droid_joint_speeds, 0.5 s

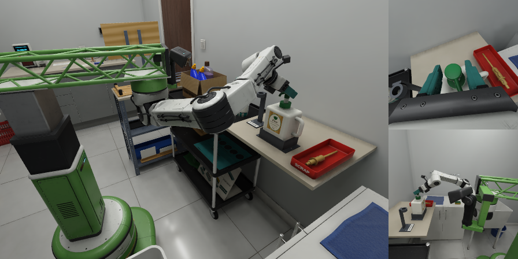R joints 69 106 -70 104 -105 61 43, 908 -85 250, 82 3 -57, 4 -100 0, 50. Torso joints 306. Base. Camera 327 -780 553, 19 84 -51, 97 -24 -3

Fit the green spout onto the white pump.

[0.02, 0.11, 0.15, -0.10, 0.19, 0.09, -0.12, 0.04, 0.000, 0.000, 0.000, 0.000]
